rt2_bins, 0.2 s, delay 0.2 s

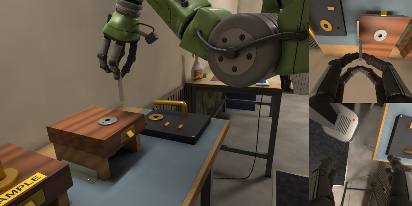R 344 -182 989, 3 12 -99, 88 47 8, 126, tips 18 -74 147, 18 74 147, -18 74 147, -18 -74 147. L 588 193 1070, 40 11 -91, -29 96 -1, 2, tips 18 9 146, 18 -9 146, -18 -6 146, -18 4 146. Base. Camera 112 502 1157, 69 -65 -31, -70 -71 -6

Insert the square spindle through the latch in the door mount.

0 128 128 128 128 128 128 0 128 128 128 128 128 128 128 128 128 128 128 128 122 144 119 128 128 128 255 128 128 128 128 128 128 128 128 128 128 128 128 128 128 128
